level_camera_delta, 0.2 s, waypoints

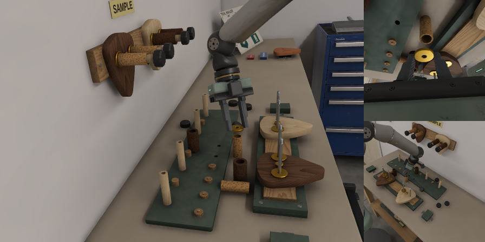R 116 373 747, 11 91 -41, 96 1 28, 36. Base. Camera 482, -4 42 91, 100 9 0

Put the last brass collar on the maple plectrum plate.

R532480540499499500464 B500500500
